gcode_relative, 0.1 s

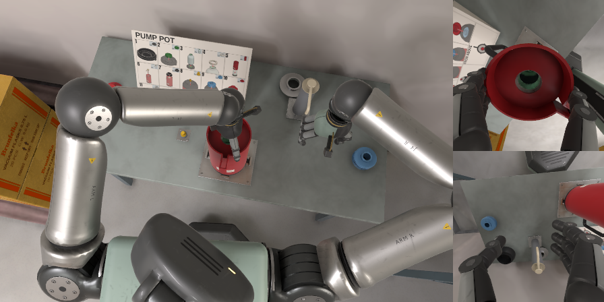R 443 -333 332, 0 0 -100, 15 99 0, 79, tips 0 -49 145, 23 48 147, 0 47 146, -23 47 147. L 466 -68 262, 3 0 -100, -93 -36 -2, 126, tips 0 77 144, 23 -73 146, 0 -77 145, -23 -71 146. Base. Camera 112 -74 1225, 30 1 -95, 4 -100 0

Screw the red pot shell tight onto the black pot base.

T1 G91 G1 X0.0 Y0.0 Z0.0 A0.0 B0.0 C0.0 S78.4
T2 G91 G1 X0.0 Y0.0 Z0.0 A0.0 B0.0 C-0.6 S120.6
